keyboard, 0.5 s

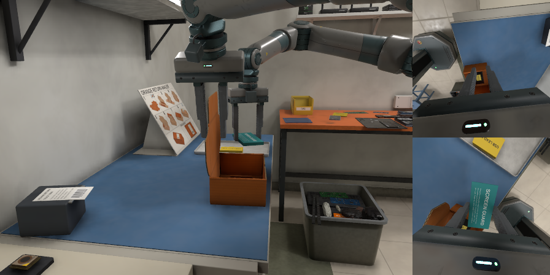R 136 257 1100, 0 100 1, 98 0 18, 69. L 13 147 687, 5 95 30, -99 0 15, 29. Base. Camera 374, 0 23 97, 100 2 0

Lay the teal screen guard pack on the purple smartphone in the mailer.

R> a27 f3 s114 e12 x3 L> s1
